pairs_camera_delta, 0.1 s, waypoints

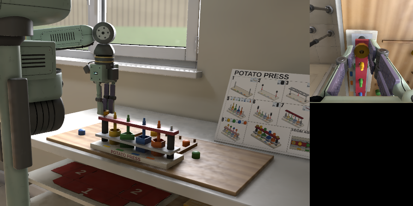R -167 18 1122, -3 98 20, 54 -15 83, 27. Base. Camera 1184, 3 -98 -19

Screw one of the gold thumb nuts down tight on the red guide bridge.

position x=+0 y=+0 z=+0 rotation rx=-0.9 ry=+30.8 rz=+6.1 grip=-10 | base forward=+1 left=+0 turn_left=+0.0
